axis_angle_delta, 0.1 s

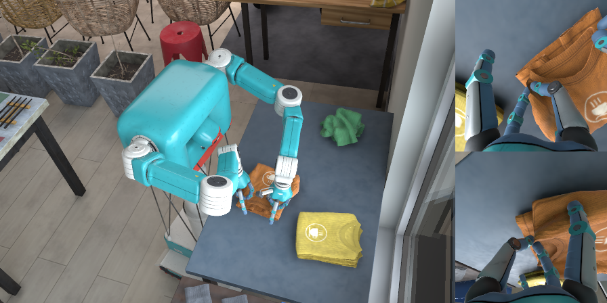R 305 -80 47, 23 -8 -97, 84 52 15, 0, tips 0 -1 123, 76 0 122, 0 12 122, -75 0 122. L 434 -66 46, -12 -14 -98, -98 -12 14, 0, tips 0 8 122, 75 0 122, 0 -2 123, -85 0 117. Base. Camera 841 -870 1369, -40 54 -74, 87 48 -12

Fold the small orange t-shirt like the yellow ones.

right position: 0.0 0.0 0.3; rotation: -0.28 0.27 -0.92 6.5; thumb: 0.0 2.9 -2.7; index: 0.0 0.0 0.0; middle: 0.0 -4.0 -3.7; ring: 0.0 0.0 0.0
left position: 0.0 0.0 0.2; rotation: -0.65 -0.75 0.13 3.9; gripper: 0.0; thumb: 0.0 -2.9 -2.5; index: 0.0 0.0 0.0; middle: 0.0 3.9 -4.4; ring: 0.0 0.0 0.0
base: 0.0 0.0 0.0
